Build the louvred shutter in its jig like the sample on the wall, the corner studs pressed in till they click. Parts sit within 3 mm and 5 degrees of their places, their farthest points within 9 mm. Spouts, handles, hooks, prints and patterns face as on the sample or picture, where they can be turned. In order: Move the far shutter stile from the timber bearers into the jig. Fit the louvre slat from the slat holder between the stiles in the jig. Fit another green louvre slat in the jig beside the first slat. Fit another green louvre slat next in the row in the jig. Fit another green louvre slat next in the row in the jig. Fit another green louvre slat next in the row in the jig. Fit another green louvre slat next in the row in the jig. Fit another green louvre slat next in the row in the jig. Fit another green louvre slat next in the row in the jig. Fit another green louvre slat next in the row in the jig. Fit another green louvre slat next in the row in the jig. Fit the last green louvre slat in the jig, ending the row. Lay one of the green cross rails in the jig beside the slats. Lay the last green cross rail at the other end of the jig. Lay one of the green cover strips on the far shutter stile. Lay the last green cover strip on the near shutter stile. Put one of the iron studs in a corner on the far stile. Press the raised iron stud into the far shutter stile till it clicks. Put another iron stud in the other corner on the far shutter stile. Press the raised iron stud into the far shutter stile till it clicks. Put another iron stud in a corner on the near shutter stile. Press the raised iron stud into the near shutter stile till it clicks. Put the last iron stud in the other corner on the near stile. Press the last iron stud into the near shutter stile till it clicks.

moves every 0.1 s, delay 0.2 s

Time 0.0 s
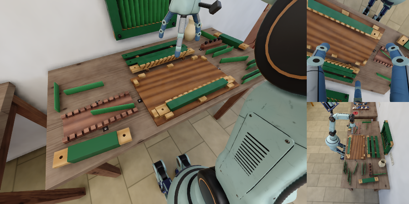C555 R524552359500600499406500467142t500418647i571541647m429541647e541508276 E480554

hold
B503502501
B512508505
B523516511
B534523516
B543528519
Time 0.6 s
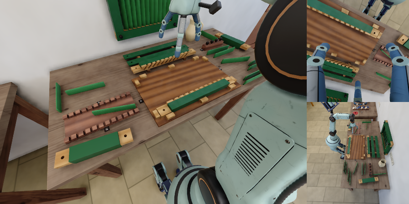C555 R524552360500600500406500467142t500418647i571541647m429541647e541508276 E480554

B548532521
B549533522
B547532521
B544530520
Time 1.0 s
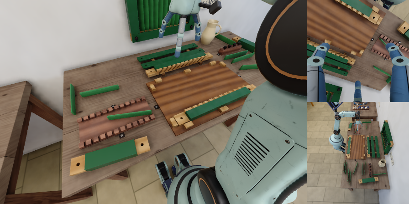C555 R524553359500600499406500467142t500418647i571541647m429541647e544508274 E480554

B537525517
B529519513
B517511507
hold
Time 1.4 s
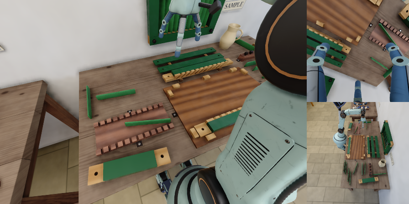C555 R524553359500600499406500467142t500418647i571541647m429541647e543508275 E480554

hold
hold
hold
hold
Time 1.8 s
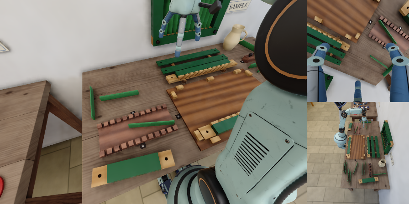C555 R524552360500600499406500467142t500418647i571541647m429541647e541508277 E480554

hold
hold
R501496500t500507500i494497500m506497500
R502493502500502500500t500512500i490494500m510494500
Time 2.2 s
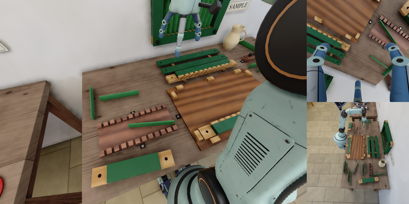C555 R524552359500600499406500467142t500418647i571541647m429541647e541508276 E480554

R509497508500507500500t500511500i490494500m510494500
R517504516500513500500t500509499i491495499m509495499
R524517523500519500500t500506500i491495500m509495500
R529527528500524500500t500505500i497498500m503498500
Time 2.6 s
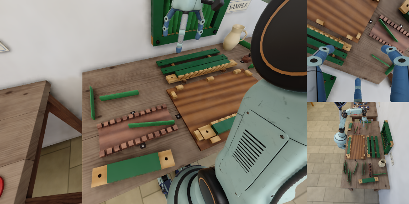C555 R527551362500600499403500474123t500430647i560535647m440535647e541509278 E480554

R533534531500527500500t500505500i496498500m504498500
R535536533500528500500t500496500i497498500m503498500
R537537534500529499500t500501501i490494500m510494500
R537538534501530499500t500503500i499499500m501499500
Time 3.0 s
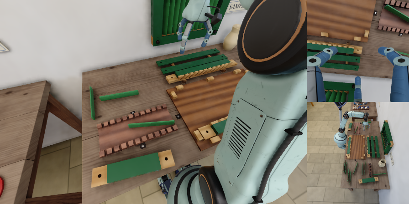C555 R540563374499600499401499511109t500437647i554531647m446531647e543512287 E480554

R536537534501529499500t500504500i501500500m499500500
R536537534501529500500t500503499i503502500m497502500
R536537534501529500500
R536536533500529499500
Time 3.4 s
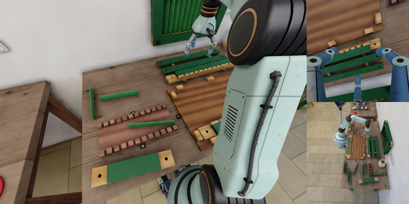C555 R556580389500600499415500553103t500439647i551529647m449529647e548520301 E480554

R532533530500526499500
R529531528501523500500
R525526523501520500500
R521522518501516499500
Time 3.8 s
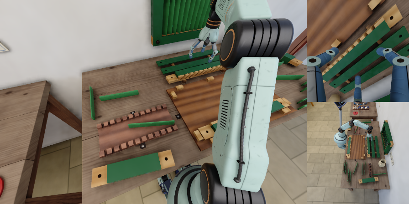C555 R572595403500600498444501583103t500440646i551530647m449530647e555533316 E480554

R514520514501512499500
R509518510501508500500
R505513505500504500500
R502508502
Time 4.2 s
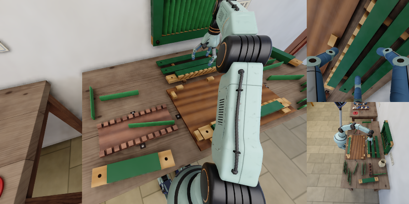C555 R580605410500600499464501593103t500440646i551530647m449530647e561545325 E480554

R500504500
R500501500
hold
hold
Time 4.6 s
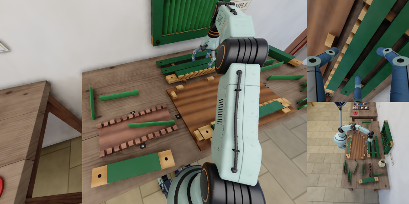C555 R581608411500600499466501594103t500440646i551530647m449530647e561548327 E480554

hold
R501504497
R502508495500501500500
R502513495
R502518496
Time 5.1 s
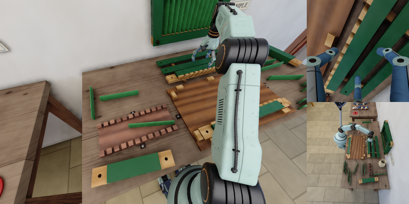C555 R581609410500600499466501594103t500440646i551530647m449530647e561547326 E480554

R501518498
R500516499
R500512500
R500509500
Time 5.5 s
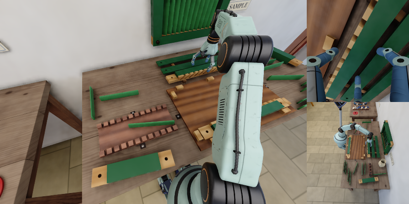C555 R582616409500600499467501594103t500440646i551530647m449530647e561545325 E480554

hold
hold
hold
Rt500513500i490494500m510494500
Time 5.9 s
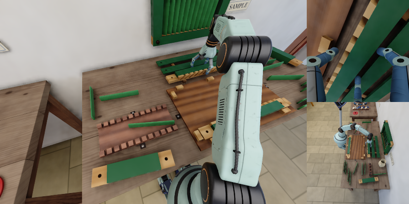C555 R582620409500600499467501594103t500440646i551530647m449530647e561546325 E480554

hold
Rt500511500i490494500m510494500
Ri490494500m510494500
Rt500493500i498499499m502499499
